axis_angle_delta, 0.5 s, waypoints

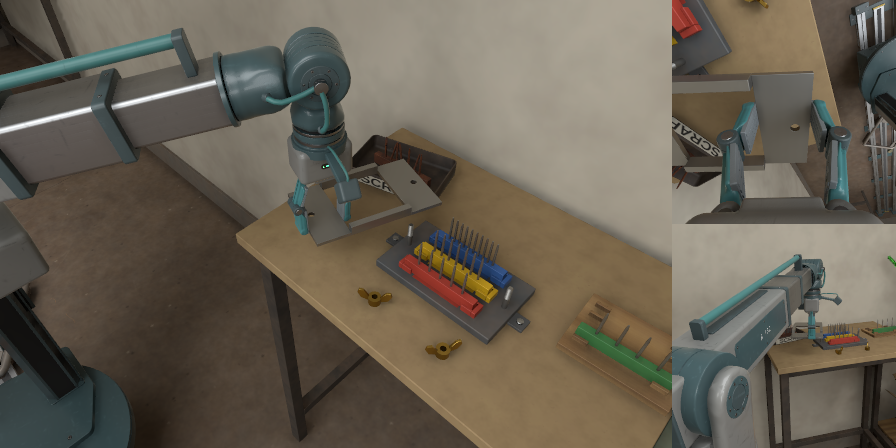R 431 531 95, 0 -1 -100, -34 -94 1, 51. Base. Camera 830 180 609, -52 48 -71, 70 71 -2

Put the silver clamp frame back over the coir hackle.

position: 4.7 4.6 2.3; rotation: 0.02 0.00 -1.00 36.1; gripper: 4.2
